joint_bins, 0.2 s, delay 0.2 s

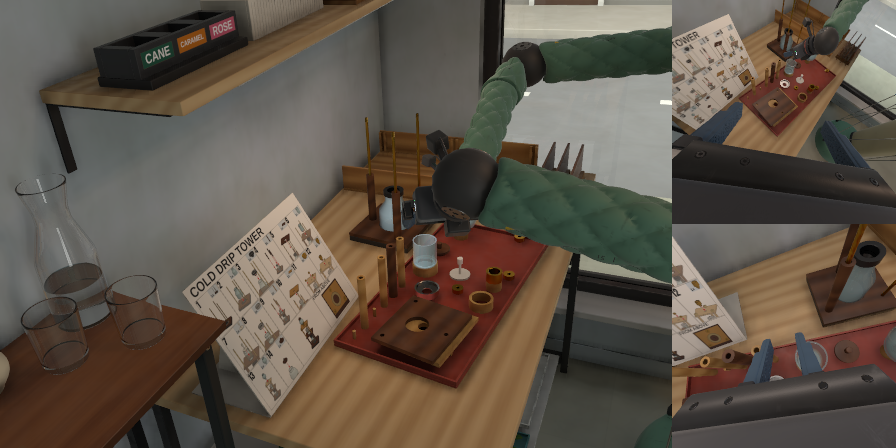R joints 83 19 -99 97 -142 91 -75, 862 36 173, 65 -27 -71, -38 -92 0, 32. L joints 92 77 -83 95 134 -72 -63, 760 487 431, 17 -75 -64, -97 -22 0, 110. Torso joints 762. Camera 709 1385 927, 21 -85 -49, -98 -20 -9

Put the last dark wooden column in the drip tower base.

128 116 128 121 129 130 130 74 128 128 128 128 128 128 128 255 128
